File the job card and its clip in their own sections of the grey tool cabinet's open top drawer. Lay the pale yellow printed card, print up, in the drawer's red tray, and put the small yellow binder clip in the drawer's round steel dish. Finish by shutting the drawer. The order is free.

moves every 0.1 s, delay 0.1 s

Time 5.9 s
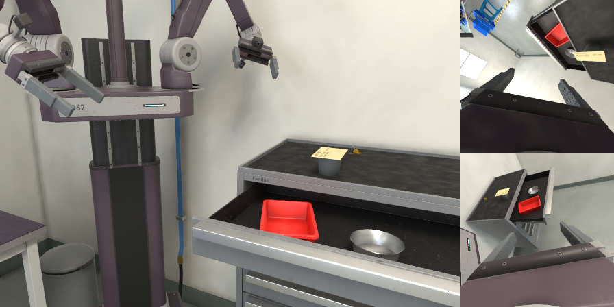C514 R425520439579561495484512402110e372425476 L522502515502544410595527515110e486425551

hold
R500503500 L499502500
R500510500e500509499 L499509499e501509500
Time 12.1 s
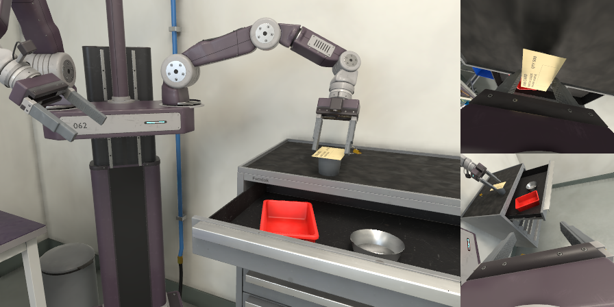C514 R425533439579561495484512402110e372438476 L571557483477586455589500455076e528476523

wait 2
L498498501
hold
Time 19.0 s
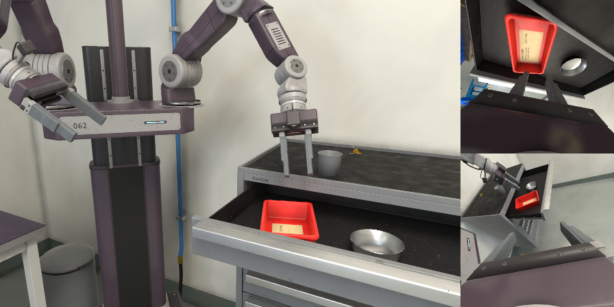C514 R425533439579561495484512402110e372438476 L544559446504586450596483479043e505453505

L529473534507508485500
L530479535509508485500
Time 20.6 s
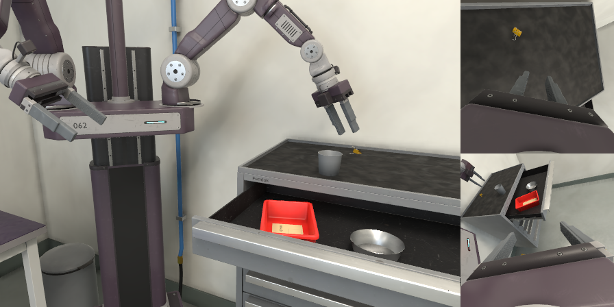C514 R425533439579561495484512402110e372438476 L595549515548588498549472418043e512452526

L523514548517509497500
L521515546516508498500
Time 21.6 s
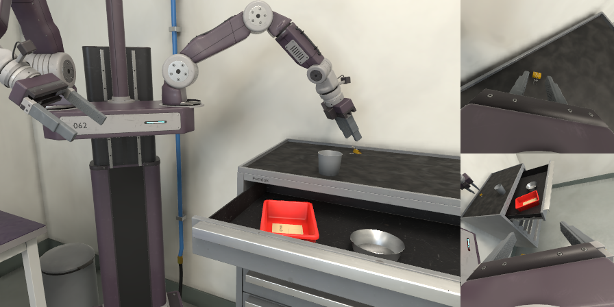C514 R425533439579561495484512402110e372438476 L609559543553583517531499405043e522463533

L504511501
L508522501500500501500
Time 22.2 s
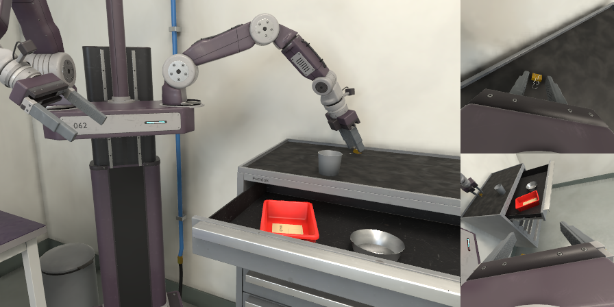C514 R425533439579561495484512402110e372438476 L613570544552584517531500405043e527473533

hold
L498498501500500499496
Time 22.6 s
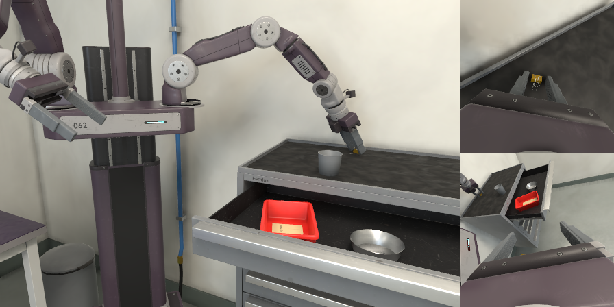C514 R425533439579561495484512402110e372438476 L614570544553583517531500405038e528474533

L500499500
L499499500500500500496
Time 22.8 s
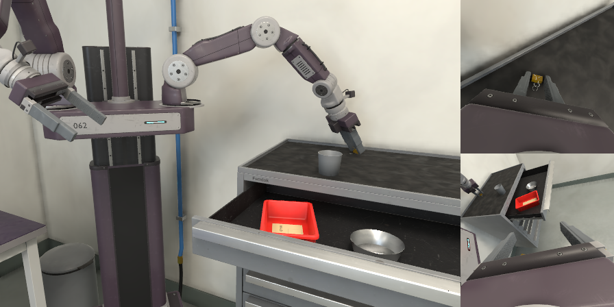C514 R425533439579561495484512402110e372438476 L614571545553583517532500405034e528474533

L498499500
L498499500500500500496
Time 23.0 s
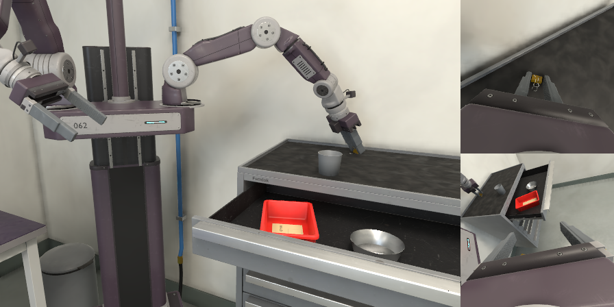C514 R425533439579561495484512402110e372438476 L614571544553583517532500405030e528474533

hold
L499499500500500500496
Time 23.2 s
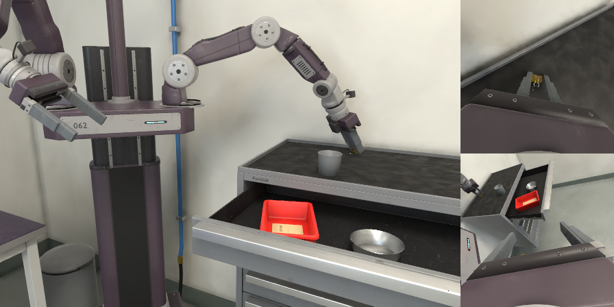C514 R425533439579561495484512402110e372438476 L614571544553583517532500405026e528474533

hold
L499499500500500500496
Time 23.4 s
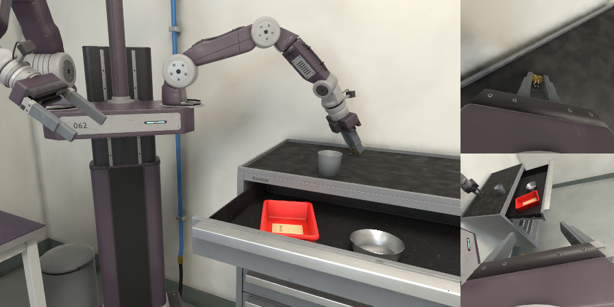C514 R425533439579561495484512402110e372438476 L614571544552583517532500405024e528474533

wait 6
L499498499
hold
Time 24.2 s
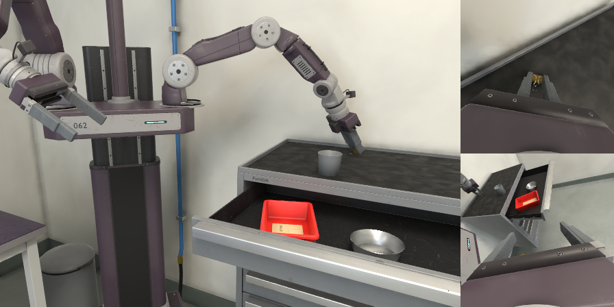C514 R425533439579561495484512402110e372438476 L614571544552583517532500405025e528474533

hold
hold
L499485496500501499500
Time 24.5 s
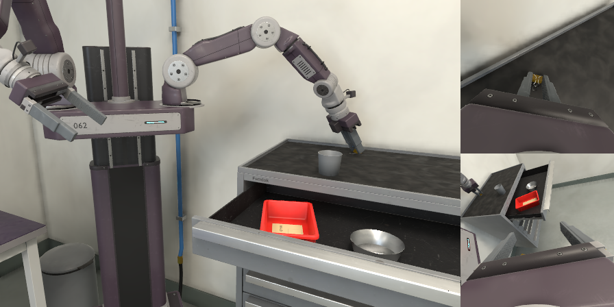C514 R425533439579561495484512402110e372438476 L614570544552583517532500405025e528474533

L500473489500503499500
L502475472500506500500
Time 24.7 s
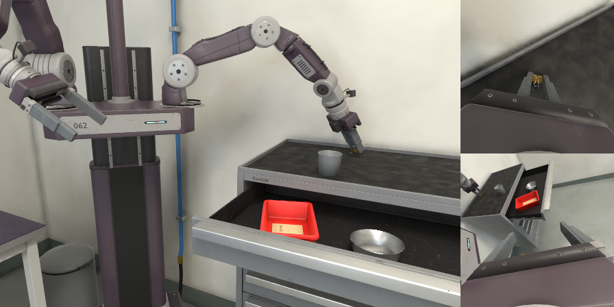C514 R425533439579561495484512402110e372438476 L614568544553583517531500405025e527473533

L504485454500509500500
L505490446500511499500
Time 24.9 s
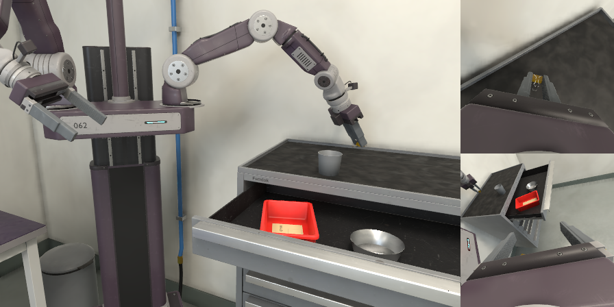C514 R425533439579561494484512402110e372438476 L615563538554583515527500404025e525470531

L503492444500511498500
L500491445499511498500
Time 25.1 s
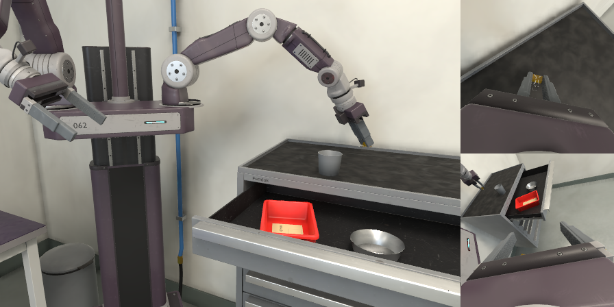C514 R425533439579561494484512402110e372438476 L616561527555583511520500402025e525470526

L497489445499512498500
L494489446499512498500
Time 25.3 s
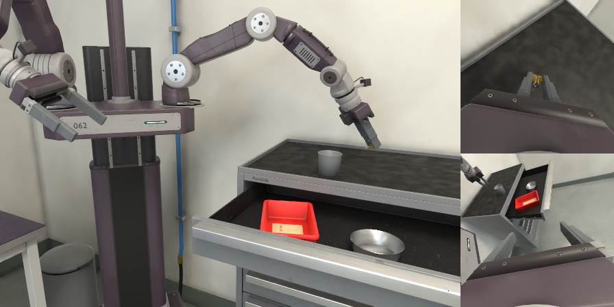C514 R425533439579561495484512402110e372438476 L616559515557582507512500401025e524469521

L492490446499511498500
L491491446499511498500
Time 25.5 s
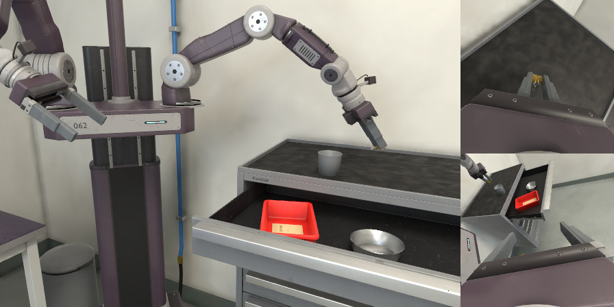C514 R425533439579561495484512402110e372438476 L615557503559581501503499400025e523469517

L489491446499511498500
L486493447498511499500
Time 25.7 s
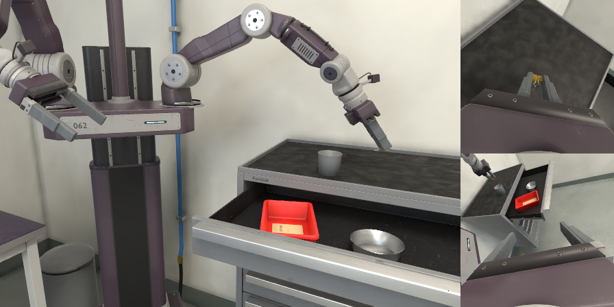C514 R425533439579561494484512402110e372438476 L614555491560580496495499400025e521469512

L483495447499511499500
L481497448499512499500
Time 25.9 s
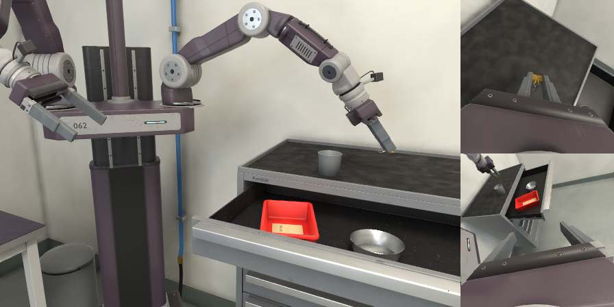C514 R425533439579561495484512402110e372438476 L611554479560580491487498401025e519468508

L479499449499512500500
L477502450499511500500
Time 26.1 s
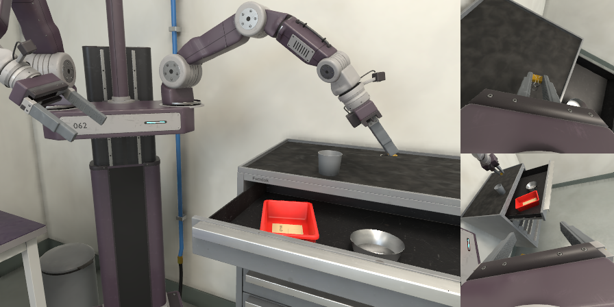C514 R425533439579561495484512402110e372438476 L608553468559579486479499402025e518469504

L475506451500511500500
L474511453500511501500
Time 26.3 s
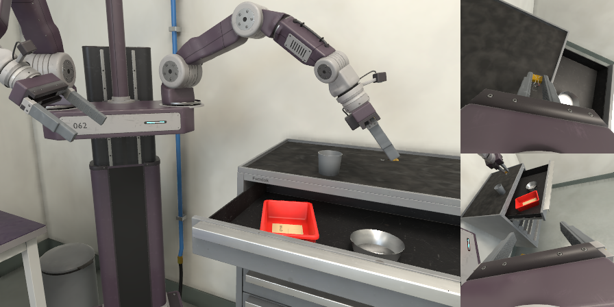C514 R425533439579561495484512402110e372438476 L603554457558579481471498404025e516470500

L473515455500511501500
L472521458501510501500
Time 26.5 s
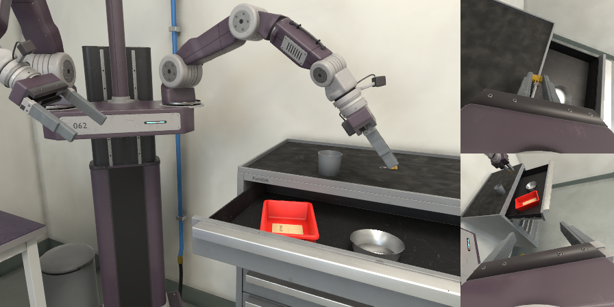C514 R425533439579561495484512402110e372438476 L599555449557579478465499406025e514472496

L472526462501509502500
L475533467501508502500
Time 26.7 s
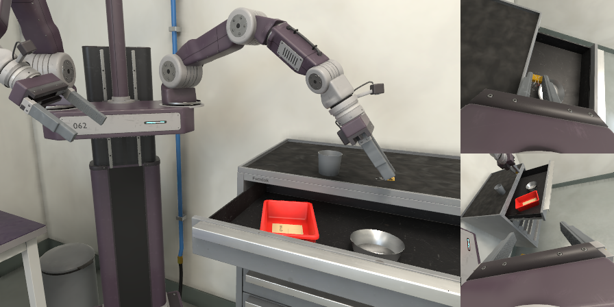C514 R425533439579561495484512402110e372437476 L592561437553580474456499410025e513475491

L479538473501507502500
L483536481501506502500
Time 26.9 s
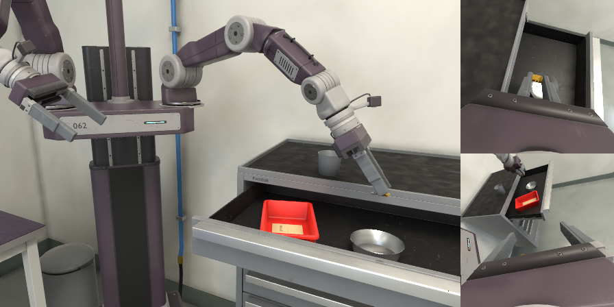C514 R425533439579561495484512402110e372437476 L587568429550582472451500413025e512481487

L487530488500504501500
L492517494500502501500
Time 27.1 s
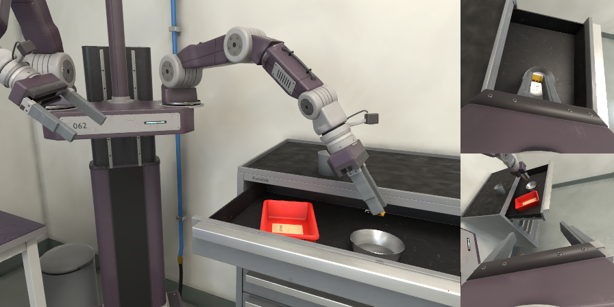C514 R425533439579561495484512402110e372437476 L583576425548583470447500415025e512488484

hold
hold
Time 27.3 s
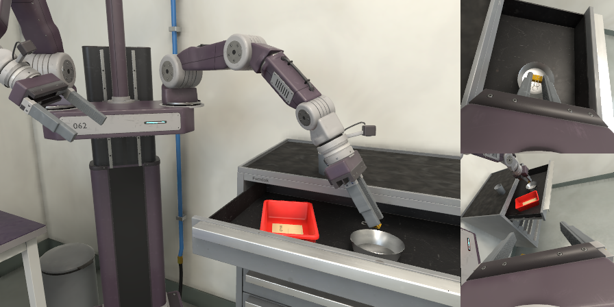C514 R425533439579561495484512402110e372437476 L581581423547583470446500416025e511491483

hold
hold
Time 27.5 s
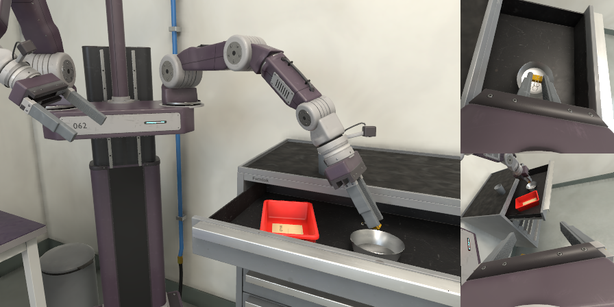C514 R425533439579561495484512402110e372437476 L581581423546583470446499416025e511491483

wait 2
L500499502
hold
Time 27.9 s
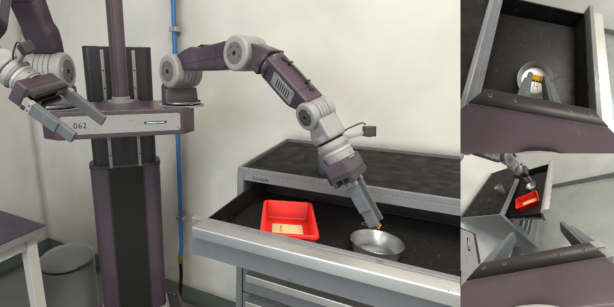C514 R425533439579561495484512402110e372437476 L581581423546583470446499416025e511491483

hold
hold
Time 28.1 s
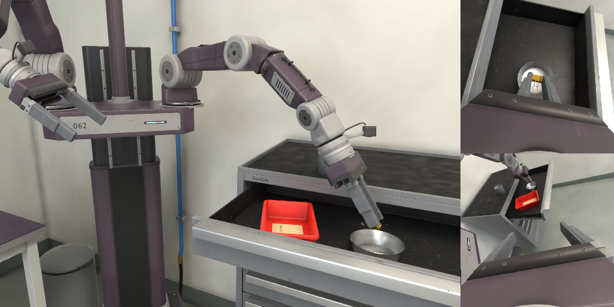C514 R425533439579561495484512402110e372437476 L581581423546583470446499416025e512491483

L498511499
L498522497500500499500
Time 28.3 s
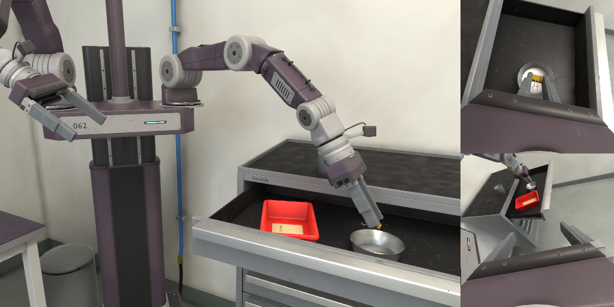C514 R425533439579561495484512402110e372437476 L581581423546583470446499416025e512491483

L500526497
L503523497
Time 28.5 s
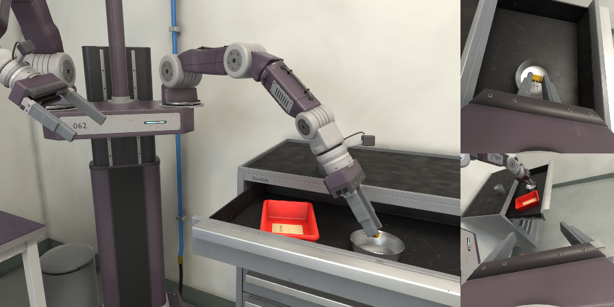C514 R425533439579561495484512402110e372437476 L581587422547583470446500416025e512496482

L504520497
L503517498
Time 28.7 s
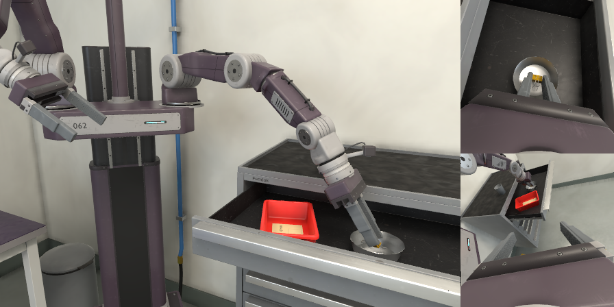C514 R425533439579561495484512402110e372437476 L582592421547583470446500416025e512502482

L501509500
L500502501499501500510
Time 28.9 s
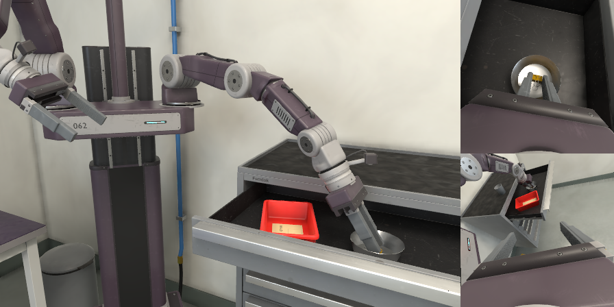C514 R425533439579561495484512402110e372437476 L583596421547583470446500416025e512508482

L499499501500501500508
hold
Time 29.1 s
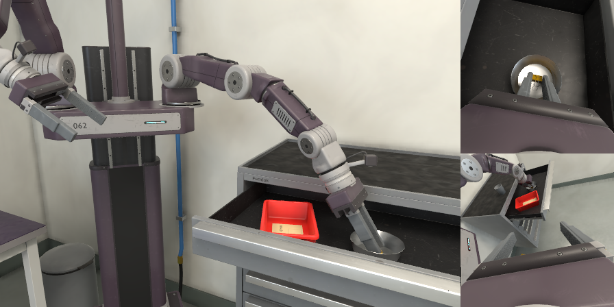C514 R425533439579561495484512402110e372437476 L583596421547583469445499416034e512509482

hold
hold
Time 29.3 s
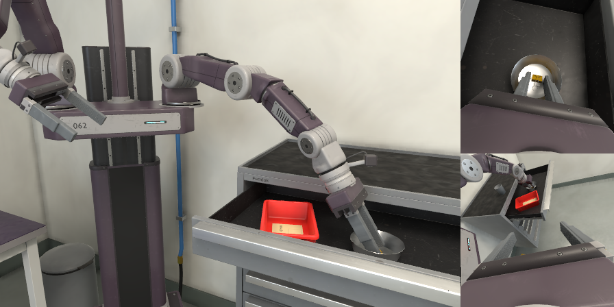C514 R425533439579561495484512402110e372437476 L583596421547583469445500416032e512509482

hold
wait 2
L497486502
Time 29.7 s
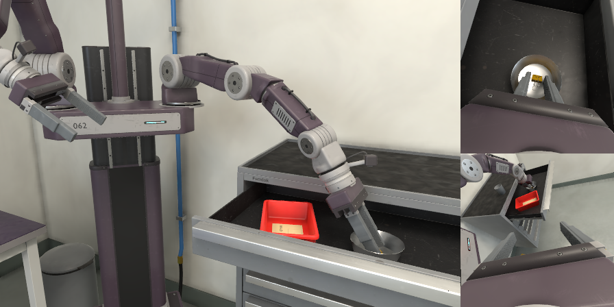C514 R425533439579561495484512402110e372437476 L583596421547583469445500416033e512509482

L493473504
L488465503
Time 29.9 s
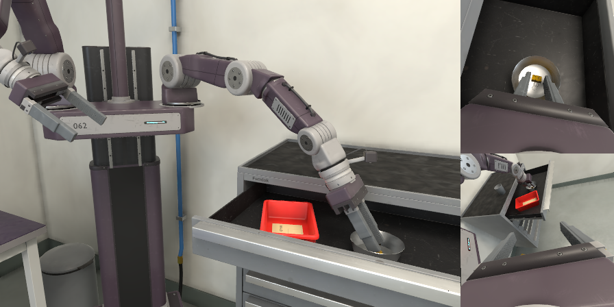C514 R425533439579561495484512402110e372437476 L582593421547583469445500416033e512506482

L484462499500499500468
L476466488500499501500
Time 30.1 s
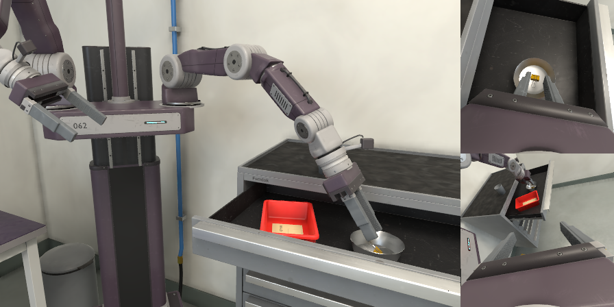C514 R425533439579561495484512402110e372437476 L580585422547583469445500416033e511496482

L468473478501499502500
L463479472501499502500
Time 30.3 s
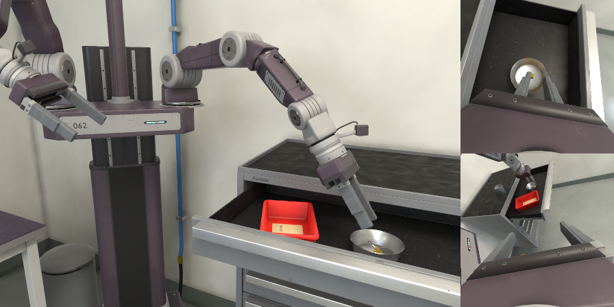C514 R425533439579561495484512402110e372437476 L574578418547583469446499416015e509489481

L461482470501499502500
L458486471501499502500
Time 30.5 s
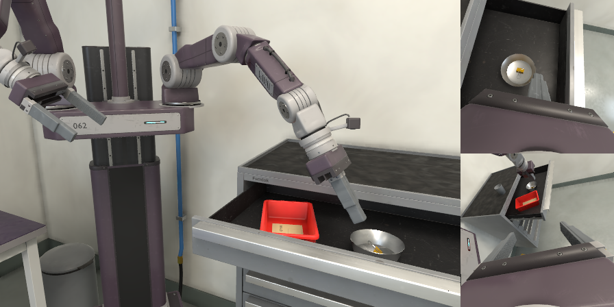C514 R425533439579561495484512402110e372438476 L567574412546584470447499415000e504486478

L457488472500498502500
L455492474500498502500
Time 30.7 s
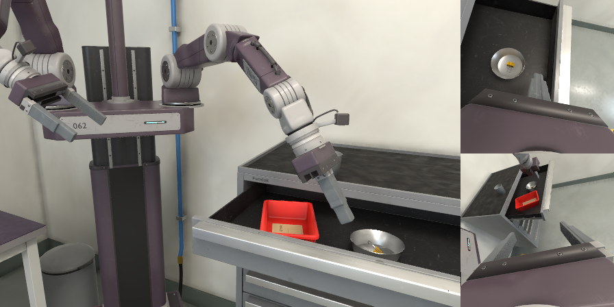C514 R425533438579561495484512402110e372437476 L557572405545585471448499415000e499485475

L454495476501498501500
L453499478501498501500
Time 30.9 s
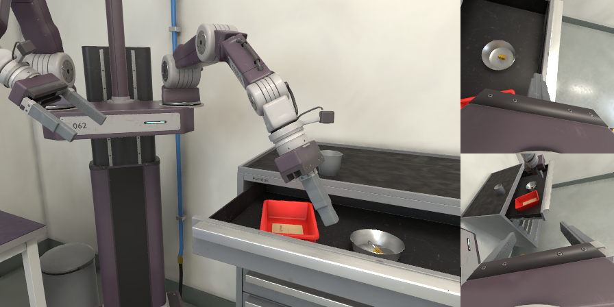C514 R425533439579561495484512402110e372437476 L548570399544585472449499414000e494486472

L453502480501497501500
L454505482
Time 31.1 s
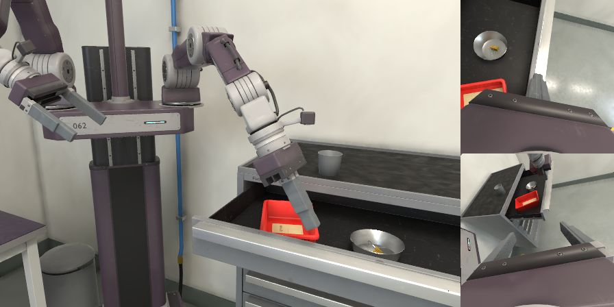C514 R425533439579561495484512402110e372437476 L538570395545586474451499413000e488487469

L455508485501498500500
L462509490500497500500
